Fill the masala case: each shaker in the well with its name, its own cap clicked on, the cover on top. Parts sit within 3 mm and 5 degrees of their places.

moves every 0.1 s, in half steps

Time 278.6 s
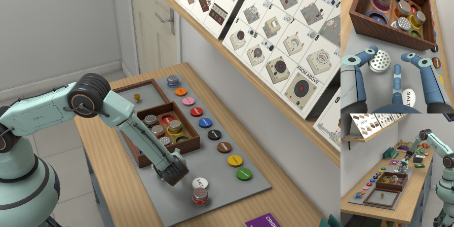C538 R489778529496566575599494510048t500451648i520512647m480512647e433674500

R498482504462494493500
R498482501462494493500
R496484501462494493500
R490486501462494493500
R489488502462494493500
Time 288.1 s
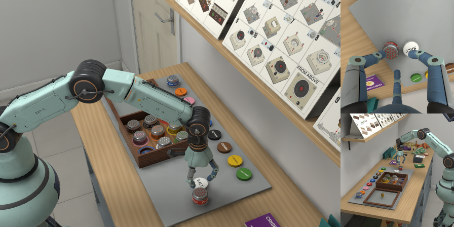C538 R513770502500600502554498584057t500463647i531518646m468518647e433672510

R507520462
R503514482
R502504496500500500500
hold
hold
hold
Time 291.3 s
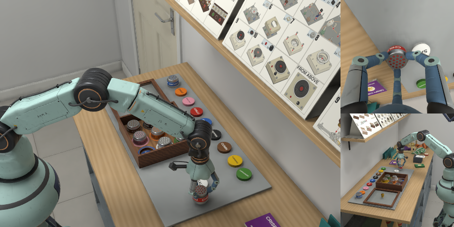C538 R514777496501600502553498585043t500470646i526514646m475515647e435676507

R496412511500498503500i483491493m518490492
R489424539500490503500t500514495i482491492m519489491
R481446572500482500500t500515495i481490492m520488491
R475470593500478500500
R474488597500474500500
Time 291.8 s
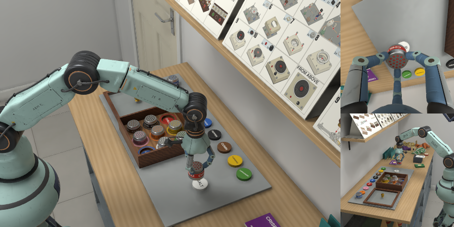C538 R511761507501600502545498589043t500470646i525514646m475515646e429665515

R473498600500468500500
R473500600500466500500
R475500599500466500500
R475500599501464502500
R474500595501464502500
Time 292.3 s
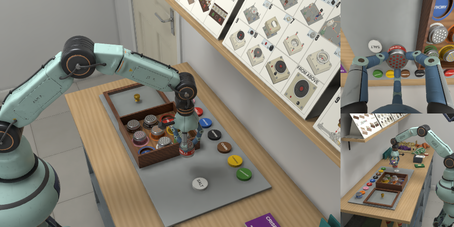C538 R503760538500600501512499599043t500470646i525514646m475515646e424660527

R475500590502464499500
R477500592502464499500
R477500592500464500500
R475500593500464500500
R475500596500464500500
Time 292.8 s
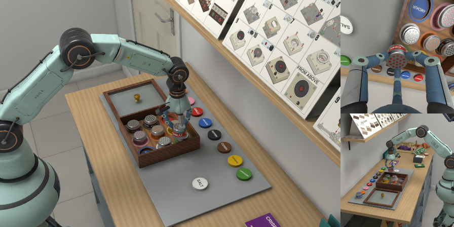C538 R496760563501600501478499598043t500470646i525514646m475515646e421659539

R475500596502466499500
R474500597503466500500
R473500600501468502500
R475502599500470500500i481491492m520489491
R477504595502474499500
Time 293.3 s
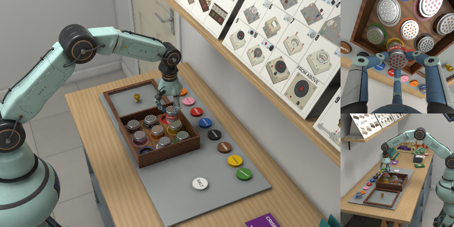C538 R490761588500600501451499587043t500470646i525514646m475515646e418663552

R478508588502480499500
R483514565500486500500
R487518543500492500500
R494512521
R498504507503498500500
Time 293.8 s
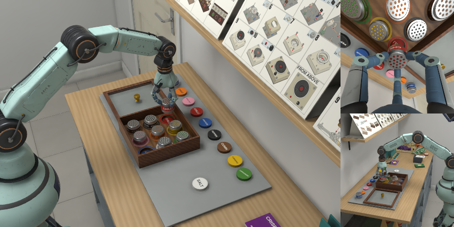C538 R485764606501600501439499579043t500470646i525515646m475515646e418668560

hold
R502498499
hold
hold
hold
R499514498
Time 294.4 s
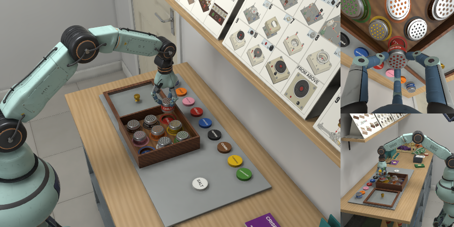C538 R485764606500600502438498579043t500470646i525515646m475515646e418668560

R499530498
R500540500498500501500i480492492
R500544500500500503500
R497540500
R500530500
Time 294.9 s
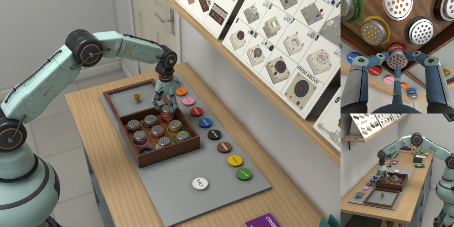C538 R485774606499600502438498579043t500471646i525515646m475515646e420673561

R500522500
R500518500
R500514500
R500512500
R500512500
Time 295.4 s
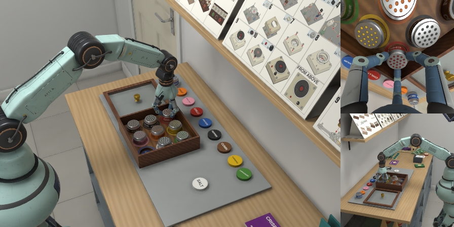C538 R485779606499600502438498579043t500471646i525515646m475515646e421675562

R500512500
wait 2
Rt500511496i486494495m516492494
Rt500504499i495498499m506497499
Rt500499500i501500500m499500500
Rt500497500i502501500m497501500
Rt500495500i504502500m496502500
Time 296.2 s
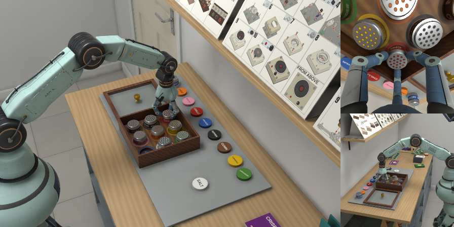C538 R485780606499600502438498579047t500469646i527516646m473516647e422676562

Rt500494500i505503500m495503500
Rt500495500m495502500
Rt500498500i502501500m497501500
Rm497501500
hold
R500494500m496500500
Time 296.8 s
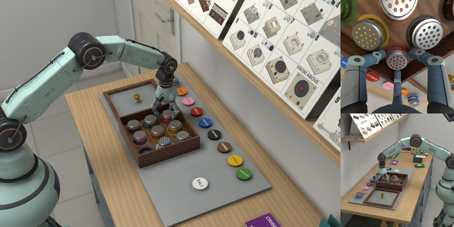C538 R485781606499600502438498579056t500463646i531519646m470518646e422676562

R500474503
R501456510500502500500m496500500
R502448536503508495500m499500500
R504450565506516489500m501500500
R506468585510522484500m502500500
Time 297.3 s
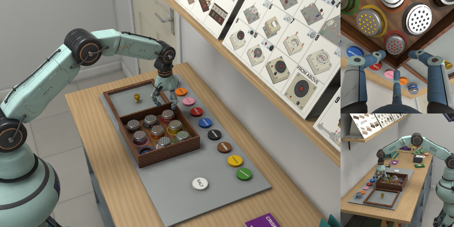C538 R485771612502600504442498581059t500463646i531519646m466518647e418672563

R506486593513526481500
R505494588514526480500
R504496584517528480500
R503498580518528481500
R505500578518526481500
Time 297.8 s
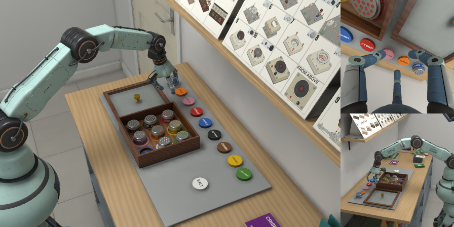C538 R487767638523596514466494594058t500463646i531519646m468518647e414676572

R506500580520526480500
R506500580521526482500
R506498583522524483500
R505498588522524483500
R505502591521522484500
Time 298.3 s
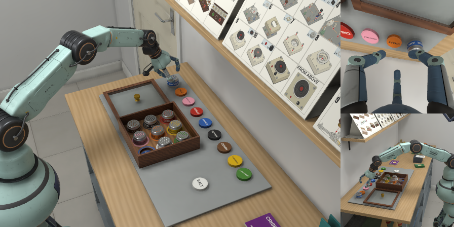C538 R489767661542587524487480597058t500463646i531519646m468518647e410684582

R507508590521518487500
R507516568513512491500
R504522544508508493500
R503514521505504496500
hold
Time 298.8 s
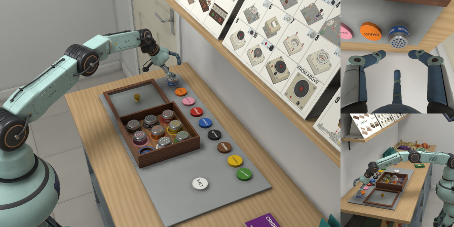C538 R490770677551582528496470595058t500463646i531519646m468518647e408702590

hold
R500502500
hold
hold
hold
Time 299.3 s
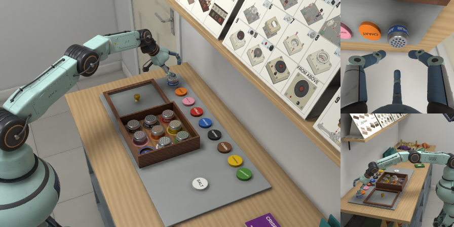C538 R490770677551581528496470595058t500463646i531519646m468518647e408702590

R509522508t500497500i503501500m498501500
R515542514
R512548511500498500500t500498500
R504538505m499501500
R500524500
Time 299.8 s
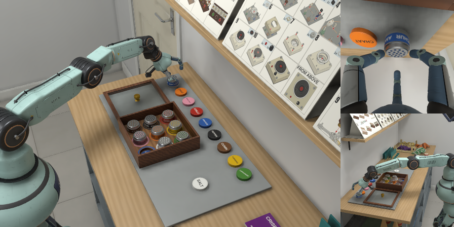C538 R492780679551581528495470595062t500460646i534519646m466520647e409716592

R500514500
hold
hold
hold
Rt500510500i494496501
Rt500513500i495497502
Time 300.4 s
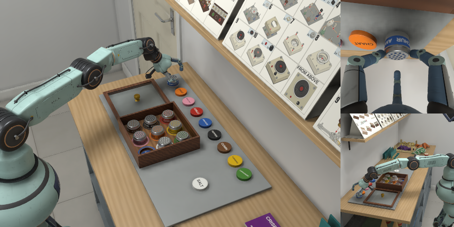C538 R492780679551581528495470595061t500463647i533520647m466520647e409718592

Rt500513500i495497502
Rt500514498i495495501
Rt500510498i494493500
Rt500507497
Rt500502496
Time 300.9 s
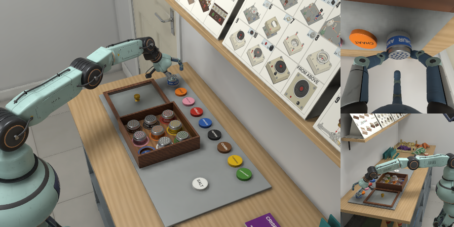C538 R492780679551581529495470595055t500470647i532522650m466520647e409717592

Rt500498496
hold
Rt500497502
Rt500499504
Rt500503504
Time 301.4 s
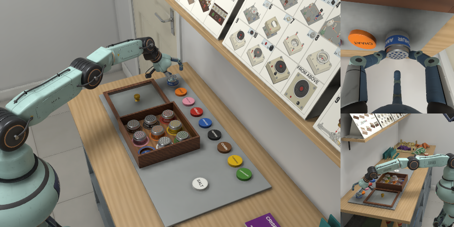C538 R492780679551581529495470595057t500465647i529520649m466520647e409717592

R502500499t500504503
R502480499t500504501
R502454499t500504498
R500424497
R496408490500502500500
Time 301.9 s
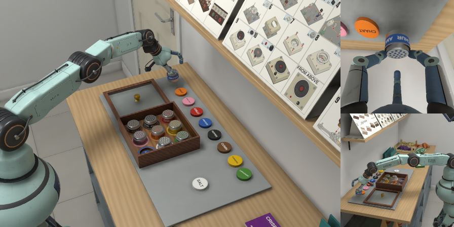C538 R492768678551581529495470595056t500466648i530518650m466520647e409710591

R490422461501512507500
R483446432502522514500
R482468415502528517500
R482486412500532518500
R481496418500534518500
